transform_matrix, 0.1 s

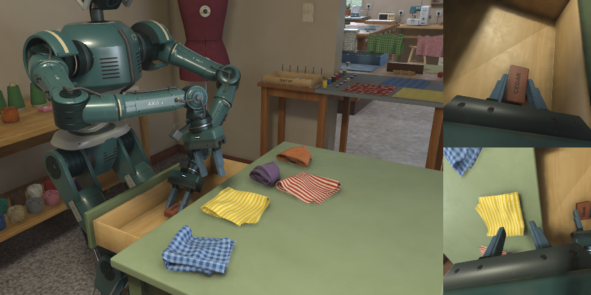R 542 -114 892, 25 2 -97, -97 1 -25, 50. L 345 -46 691, 2 -68 -73, -100 -5 1, 39. Base. Camera 1148 -985 1362, -51 78 -35, 84 55 -2
right matrix: -0.006 -0.969 0.248 0.542 -1.000 0.011 0.017 -0.114 -0.019 -0.248 -0.969 0.892; gripper: 0.050
left matrix: 0.044 -0.999 0.024 0.345 -0.727 -0.049 -0.685 -0.046 0.685 0.013 -0.728 0.691; gripper: 0.039
base: 0.000 0.000 0.000

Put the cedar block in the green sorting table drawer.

left matrix: 0.044 -0.999 0.024 0.345 -0.727 -0.049 -0.685 -0.046 0.685 0.013 -0.729 0.689; gripper: 0.052
